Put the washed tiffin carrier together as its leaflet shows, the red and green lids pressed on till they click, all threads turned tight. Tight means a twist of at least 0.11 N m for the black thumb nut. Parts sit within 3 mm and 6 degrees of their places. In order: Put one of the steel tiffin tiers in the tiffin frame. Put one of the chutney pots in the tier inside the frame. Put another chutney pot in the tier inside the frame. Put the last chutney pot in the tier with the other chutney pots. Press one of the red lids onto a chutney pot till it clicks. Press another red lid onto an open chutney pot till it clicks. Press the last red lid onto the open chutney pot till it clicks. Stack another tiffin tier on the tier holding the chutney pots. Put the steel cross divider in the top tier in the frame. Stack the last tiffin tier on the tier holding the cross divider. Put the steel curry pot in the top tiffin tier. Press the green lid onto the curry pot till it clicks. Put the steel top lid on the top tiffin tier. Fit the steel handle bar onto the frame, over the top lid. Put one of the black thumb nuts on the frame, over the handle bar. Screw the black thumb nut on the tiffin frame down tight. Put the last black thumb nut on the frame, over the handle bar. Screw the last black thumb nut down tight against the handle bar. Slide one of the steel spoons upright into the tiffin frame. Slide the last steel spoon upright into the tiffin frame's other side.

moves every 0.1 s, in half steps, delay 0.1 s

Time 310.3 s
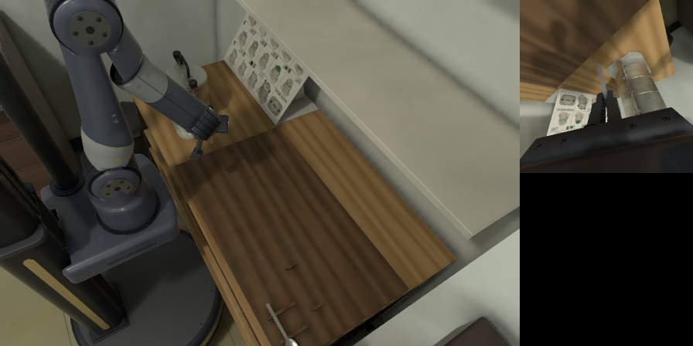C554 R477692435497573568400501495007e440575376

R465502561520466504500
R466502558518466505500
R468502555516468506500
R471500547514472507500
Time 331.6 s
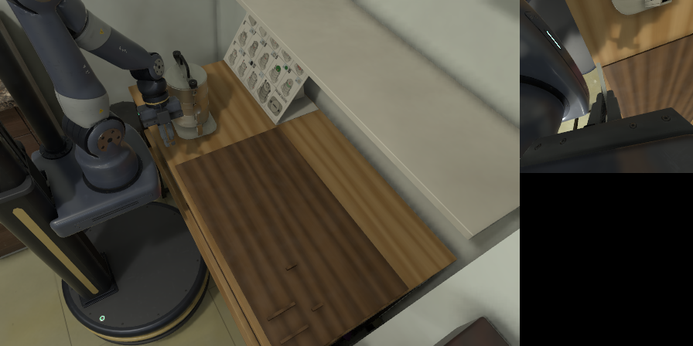C554 R447700421517593469589499546007e410574401

R440484579479502492500
R436484581478502491500
R436484581476502491500
R436482581476504491500
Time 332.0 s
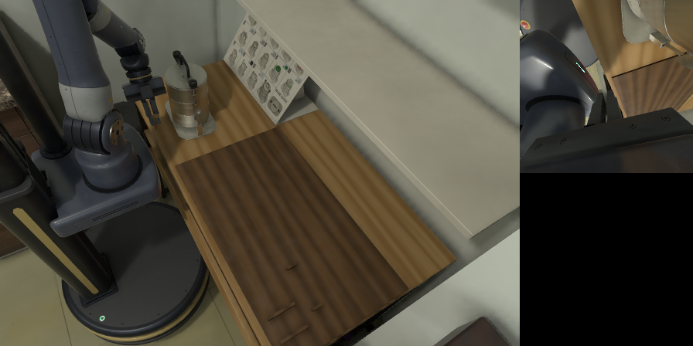C554 R434696438525586455589499546007e413576418

R438482580476504491500
R438484580476502491500
R439484582478502491500
R442482583478502491500
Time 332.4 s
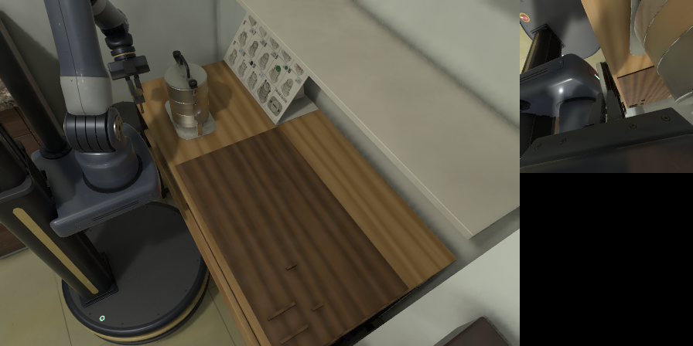C554 R420693456530574440589500545007e407582439

R461484587478502491500
R489490594479502492500
R526498589484502494500
R563504577
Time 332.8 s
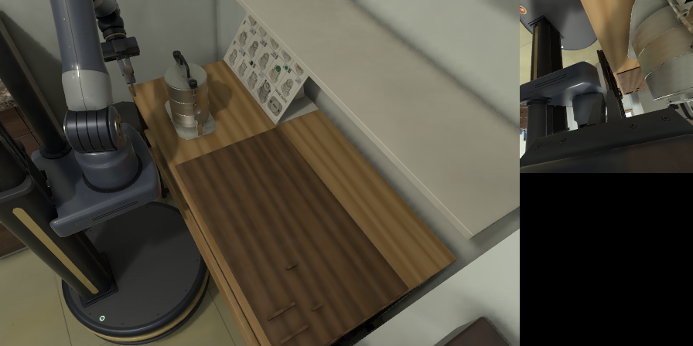C554 R412690476535561429590500544007e401594457

R586508561497500499500
R594510555
R593512551
R585510544
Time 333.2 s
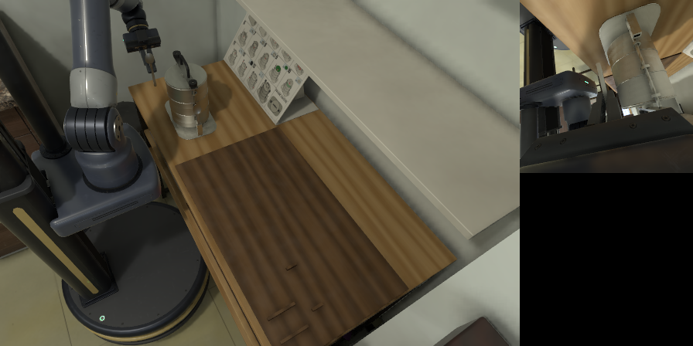C554 R428691491535558426590500543007e409603467

R566508533
R546506523
R527502511
R510500502
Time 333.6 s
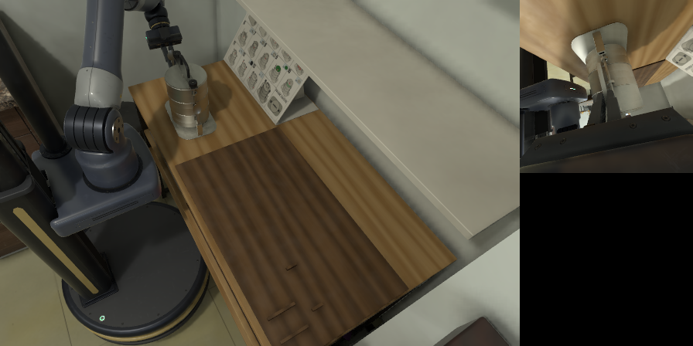C554 R442693499535558426590500543007e416609473

R502498499
hold
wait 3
R500500496
hold
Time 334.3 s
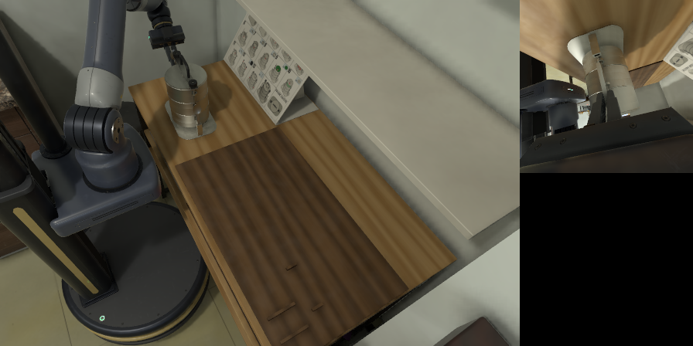C554 R443693499535558427590500544007e417610473

hold
R501498497
R503500496
R502506495
R502508495
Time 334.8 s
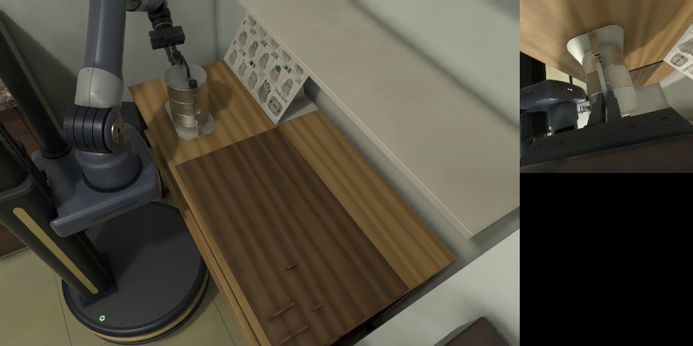C554 R444694499535558427590500544007e417610473

R502508495
R503508496
R503510496
R501510497
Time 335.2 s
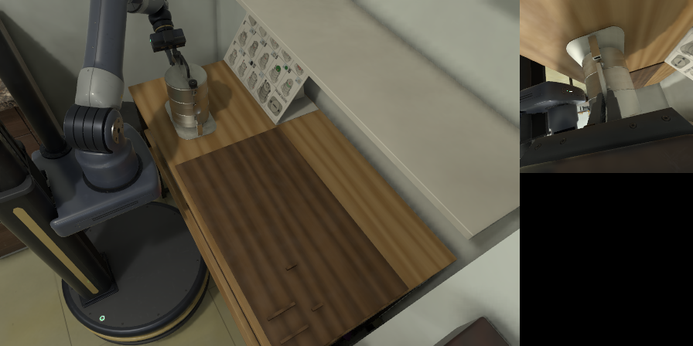C554 R444696498535558426590500544007e417610473

R501510497
R499508498
R499504498
R499504498
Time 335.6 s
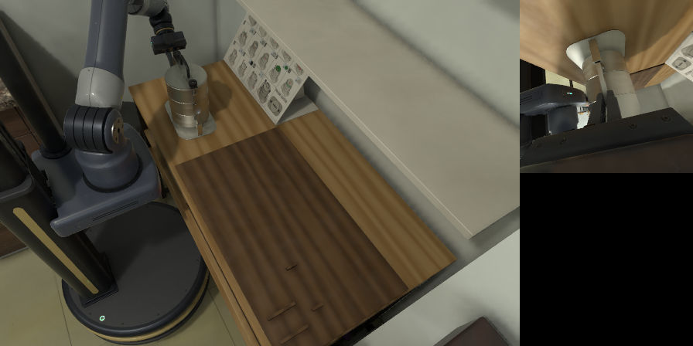C554 R444698498535558426590500544007e417612474

R501506497
R501508497
R501508497
R499504498
